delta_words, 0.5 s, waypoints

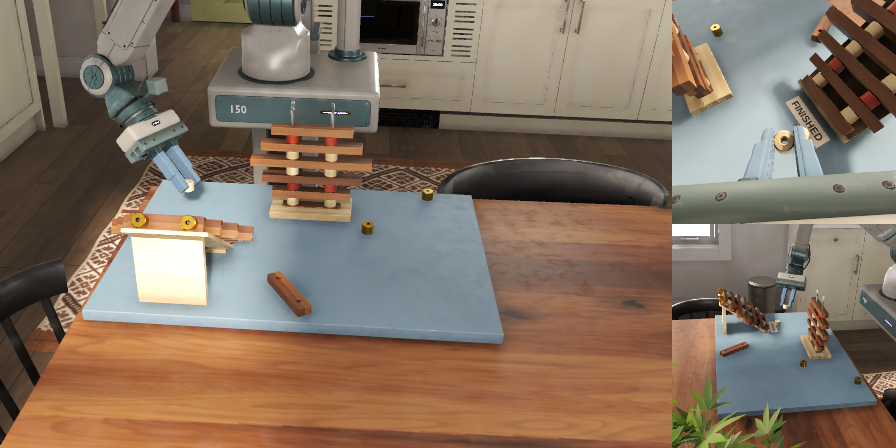R -238 542 1128, 61 71 -35, -49 -1 -87, 19. Camera 1402, 1 48 88, 100 -3 0

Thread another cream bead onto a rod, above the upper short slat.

R right 59 up 91 away 7 ccw 22 close 19
